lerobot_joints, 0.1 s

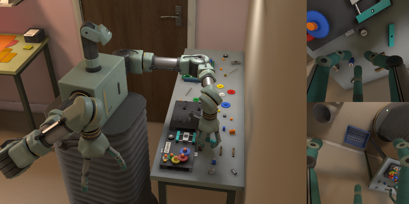R joints 170 77 -131 113 -135 164 53, 285 -445 320, 0 0 -100, 0 100 0, 142, tips 0 -82 147, 71 41 147, -71 41 147. L joints 89 18 -88 89 -128 112 136, 521 50 79, -1 0 -100, -22 98 0, 30, tips 0 23 147, 20 -11 147, -20 -11 147. Torso joints 342. Base. Camera 788 -1107 1164, -33 74 -59, 92 38 -4
{"right_j1.pos": 170.4, "right_j2.pos": 77.2, "right_j3.pos": -131.4, "right_j4.pos": 113.5, "right_j5.pos": -134.7, "right_j6.pos": 164.5, "right_j7.pos": 53.0, "right_grip.pos": 100, "right_thumb_x.pos": 0.0, "right_thumb_y.pos": -81.9, "right_thumb_z.pos": 146.7, "right_index_x.pos": 70.7, "right_index_y.pos": 40.8, "right_index_z.pos": 146.7, "right_middle_x.pos": -70.7, "right_middle_y.pos": 40.8, "right_middle_z.pos": 146.7, "left_j1.pos": 88.8, "left_j2.pos": 18.2, "left_j3.pos": -87.7, "left_j4.pos": 88.6, "left_j5.pos": -127.9, "left_j6.pos": 112.3, "left_j7.pos": 136.1, "left_grip.pos": 21, "left_thumb_x.pos": 0.0, "left_thumb_y.pos": 23.0, "left_thumb_z.pos": 146.8, "left_index_x.pos": 20.0, "left_index_y.pos": -11.4, "left_index_z.pos": 147.0, "left_middle_x.pos": -20.2, "left_middle_y.pos": -11.4, "left_middle_z.pos": 146.8, "t1.pos": 342.0, "forward.pos": 0.0, "left.pos": 0.0, "turn_left.pos": 0.0}

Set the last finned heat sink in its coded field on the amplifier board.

{"right_j1.pos": 170.4, "right_j2.pos": 77.2, "right_j3.pos": -131.4, "right_j4.pos": 113.5, "right_j5.pos": -134.7, "right_j6.pos": 164.5, "right_j7.pos": 53.1, "right_grip.pos": 100, "right_thumb_x.pos": 0.0, "right_thumb_y.pos": -81.8, "right_thumb_z.pos": 146.7, "right_index_x.pos": 70.7, "right_index_y.pos": 40.8, "right_index_z.pos": 146.8, "right_middle_x.pos": -70.7, "right_middle_y.pos": 40.8, "right_middle_z.pos": 146.8, "left_j1.pos": 88.5, "left_j2.pos": 6.8, "left_j3.pos": -87.5, "left_j4.pos": 73.1, "left_j5.pos": -129.0, "left_j6.pos": 111.7, "left_j7.pos": 138.8, "left_grip.pos": 21, "left_thumb_x.pos": 0.0, "left_thumb_y.pos": 23.0, "left_thumb_z.pos": 147.1, "left_index_x.pos": 19.4, "left_index_y.pos": -11.4, "left_index_z.pos": 146.4, "left_middle_x.pos": -19.6, "left_middle_y.pos": -11.7, "left_middle_z.pos": 146.2, "t1.pos": 342.0, "forward.pos": 0.0, "left.pos": -0.1, "turn_left.pos": 0.0}
